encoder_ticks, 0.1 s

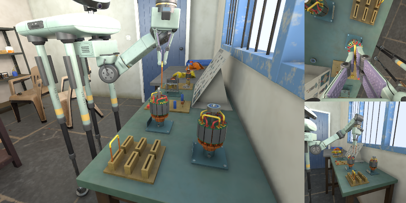R joints -24 121 70 82 54 111 -3, 634 -219 281, -9 -4 -100, -93 -36 10, 3. Torso joints 584. Base. Camera 822 -716 341, -40 84 -37, 91 41 -5
1779,3426,2843,2984,2657,3307,2010,3,584,0,0,2048

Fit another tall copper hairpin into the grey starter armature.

1711,3401,2826,3059,2657,3290,2003,0,584,0,0,2048
